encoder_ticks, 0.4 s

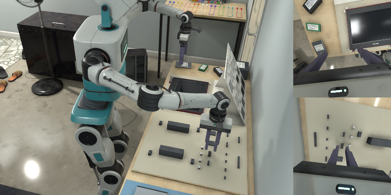R joints 90 39 -105 64 -83 77 -55, 576 -317 63, 0 0 -100, -98 17 0, 27. L joints 110 66 -113 99 -83 84 -159, 452 382 149, 0 0 -100, -17 -98 0, 128. Torso joints 388. Base. Camera 359 -1287 1003, -6 81 -58, 100 9 1
3073,2492,858,2782,1099,2926,1419,27,3305,2804,760,3178,1105,3008,238,128,388,0,0,2048

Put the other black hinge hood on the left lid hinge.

3066,2493,856,2782,1093,2917,1419,27,3304,2804,760,3178,1105,3008,238,128,388,0,0,2048
